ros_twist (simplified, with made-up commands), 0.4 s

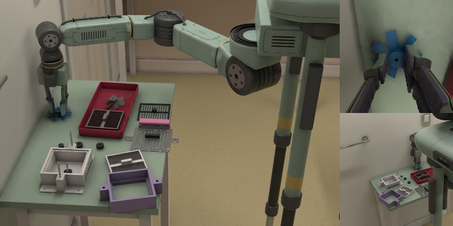R 813 -144 764, 0 0 -100, -100 -1 0, 24. Base. Camera 328 1284 1690, 8 -84 -54, -100 -9 0

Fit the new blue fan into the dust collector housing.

twist: {linear: {x: -0.010, y: 0.028, z: 0.107}, angular: {x: 0.00, y: 0.00, z: 0.00}}
gripper: {position: 0.017}
cmd_vel: {linear: {x: 0.000, y: 0.000}, angular: {z: 0.000}}
